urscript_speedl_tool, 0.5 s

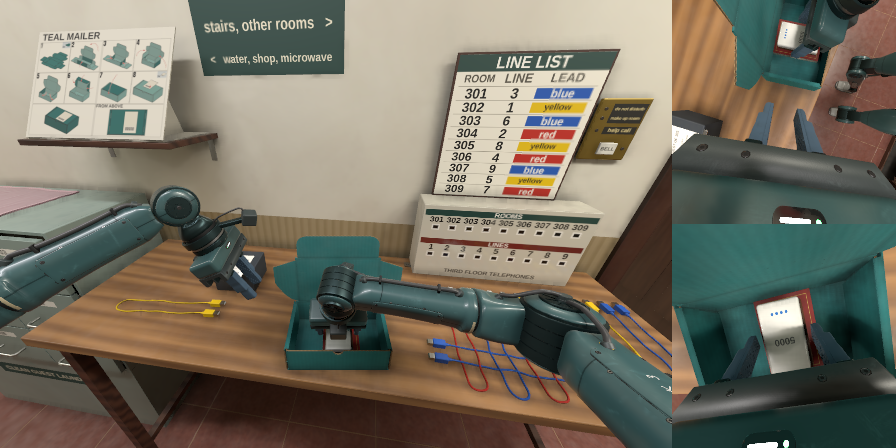R 5 471 388, 1 93 38, 100 -1 0, 72. L -172 338 384, 41 90 12, 1 13 -99, 30. Base. Head 0 27. Camera 1334, 0 45 89, 100 0 0

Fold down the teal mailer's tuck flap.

speedl(in_tool([0.038, 0.019, -0.127, 0.07, 0.02, -0.17]), a=5) # right
rq_move(88) # right
speedl(in_tool([0.000, 0.000, 0.000, 0.00, 0.00, 0.00]), a=5) # left
rq_move(186) # left
set_base([0.000, 0.000, 0.000])
set_head([0.00, 0.00])
